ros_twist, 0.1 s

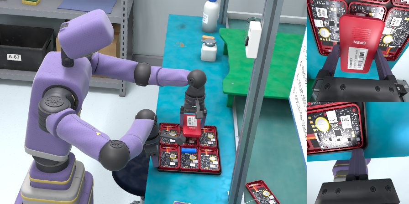R 371 -90 772, 21 1 -98, 4 -100 0, 0. L 483 97 806, 0 -6 -100, -100 -3 0, 63. Camera 408 -1341 1878, -4 82 -57, 100 8 5

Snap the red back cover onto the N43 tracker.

right_twist: {linear: {x: 0.000, y: 0.000, z: 0.000}, angular: {x: 0.00, y: 0.00, z: 0.00}}
right_gripper: {position: 0.000}
left_twist: {linear: {x: -0.005, y: -0.218, z: -0.008}, angular: {x: 0.00, y: 0.00, z: 0.00}}
left_gripper: {position: 0.053}
